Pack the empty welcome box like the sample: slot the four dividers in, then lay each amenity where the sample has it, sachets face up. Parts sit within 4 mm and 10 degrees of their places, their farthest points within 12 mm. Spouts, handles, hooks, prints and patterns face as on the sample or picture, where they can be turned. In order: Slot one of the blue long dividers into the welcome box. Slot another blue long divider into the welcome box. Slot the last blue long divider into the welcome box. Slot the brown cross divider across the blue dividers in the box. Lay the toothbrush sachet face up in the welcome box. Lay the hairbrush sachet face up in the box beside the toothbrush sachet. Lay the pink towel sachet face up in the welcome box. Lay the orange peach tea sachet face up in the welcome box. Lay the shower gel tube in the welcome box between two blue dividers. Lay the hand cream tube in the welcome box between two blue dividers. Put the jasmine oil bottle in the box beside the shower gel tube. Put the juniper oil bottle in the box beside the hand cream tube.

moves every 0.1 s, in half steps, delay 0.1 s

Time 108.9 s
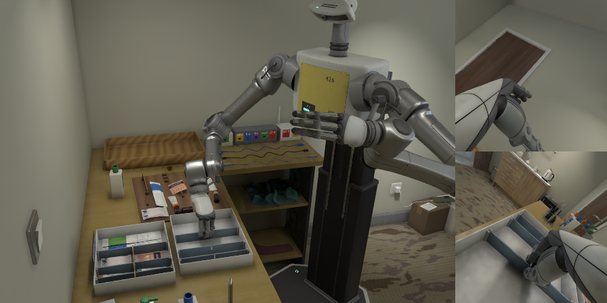C524 R484725560497600495533497406000t517542634i525556636m506557635r488554631e491664671 L543580470406502534532535588104t509510633i525388635m507387635r489387631e673632489

Rt498520492
Rt498520492
R500498503t498520492
Rt498519492m500499500
Rt498520492
Rt498520492
R500500503t499512496i498492497r500497499
Rt500502500i500499500m500500499r500499500
Rt500499500i500501500m500501500r500501500
hold
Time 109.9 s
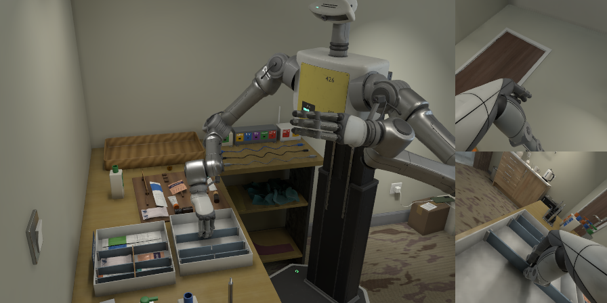C524 R483724560497600496533497406000t517541635i525558636m506557635r488554632e491664671 L543580470406502534532535588104t509510633i525388635m507387635r489387631e674632489

Rt500499499i500501499m500502500r500501499
Rr500501500
Rt499496500i500504500m500505500r500504500
R501498502t499494500i500509500m500506500r500509500
Ri500507500r500509500
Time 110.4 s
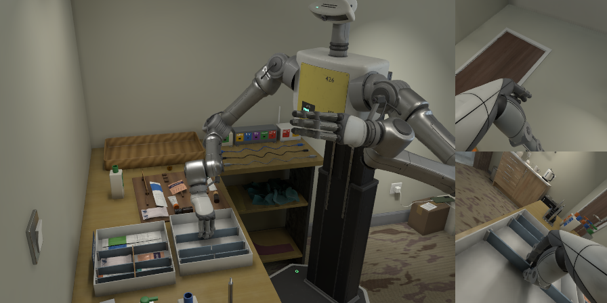C524 R483725560497600496533497406009t516537634i525562636m506562635r488559631e491664671 L543581470406502534532535588104t509510633i525388635m507387635r489387631e673632489

Rt500498500i500504499m500503500r500507500
Rt500501500
Ri500499500
hold
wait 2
R500474503t499497500i500503500m500504500r500504500
